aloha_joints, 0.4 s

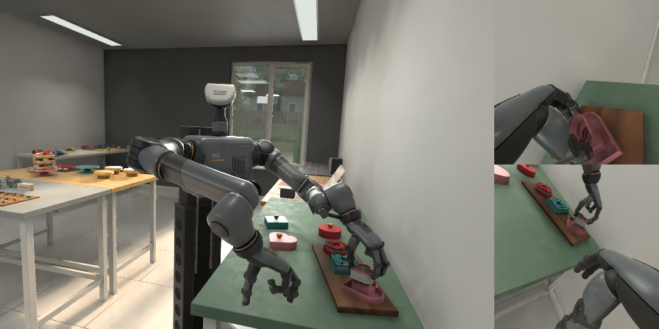R joints 79 63 -85 70 131 -57 -60, 665 -258 106, -1 -1 -100, 36 93 -1, 85, tips 17 -4 123, 28 97 125, 6 97 124, -13 40 67. L joints 52 27 -46 81 25 -76 55, 708 77 94, 1 0 -100, -100 -6 -1, 53, tips 17 -11 124, 27 -80 125, 6 -81 125, -13 -41 61. Torso joints 667. Base. Camera 1103 -687 481, -77 62 -13, 62 78 5
[0.906, 0.469, -0.811, 1.416, 0.435, -1.326, 0.956, 0.56, 0.017, -0.011, 0.124, 0.027, -0.080, 0.125, 0.006, -0.081, 0.125, -0.013, -0.041, 0.061, 1.385, 1.098, -1.475, 1.223, 2.291, -0.987, -1.040, 0.89, 0.017, -0.004, 0.123, 0.028, 0.097, 0.125, 0.006, 0.097, 0.124, -0.013, 0.040, 0.067, 0.667, 0.000, 0.000, 0.000]

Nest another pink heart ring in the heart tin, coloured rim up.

[0.880, 0.449, -0.834, 1.373, 0.409, -1.276, 0.962, 0.40, 0.018, -0.016, 0.124, 0.027, -0.077, 0.125, 0.006, -0.078, 0.124, -0.013, -0.041, 0.061, 1.385, 1.098, -1.475, 1.223, 2.291, -0.987, -1.040, 0.89, 0.017, -0.004, 0.123, 0.029, 0.097, 0.125, 0.006, 0.097, 0.124, -0.013, 0.040, 0.066, 0.668, 0.000, 0.000, -0.001]
